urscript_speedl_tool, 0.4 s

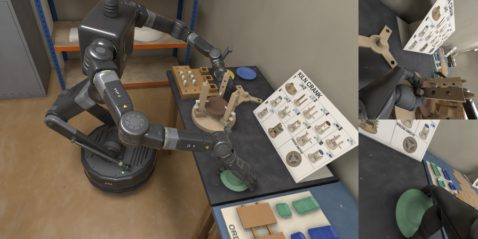R 322 860 506, 0 100 0, 96 0 -28, 96, tips 15 -19 118, 21 117 117, 4 116 118, -13 115 117, -28 112 97. L 304 755 948, -35 -1 -94, -81 -50 31, 21, tips 15 -29 125, 24 -65 126, 6 -65 126, -10 -41 57, -22 -41 51. Base. Camera 1669, 8 73 68, 99 -11 0

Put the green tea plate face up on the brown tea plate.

speedl(in_tool([0.000, 0.000, 0.000, 0.00, 0.00, 0.00]), a=5) # right
rq_move(0) # right
set_thumb([0.002, 0.008, 0.004]) # right
set_index([0.000, -0.005, 0.004]) # right
set_middle([0.000, 0.000, 0.000]) # right
set_ring([0.000, -0.007, 0.002]) # right
set_little([0.000, -0.007, 0.002]) # right
speedl(in_tool([0.001, 0.004, -0.039, -0.01, -0.02, 0.02]), a=5) # left
rq_move(200) # left
set_thumb([0.000, -0.002, 0.000]) # left
set_index([0.000, 0.000, 0.000]) # left
set_middle([0.000, 0.004, 0.000]) # left
set_ring([0.000, -0.001, 0.011]) # left
set_little([0.001, 0.003, 0.013]) # left
set_base([0.000, 0.000, 0.000])
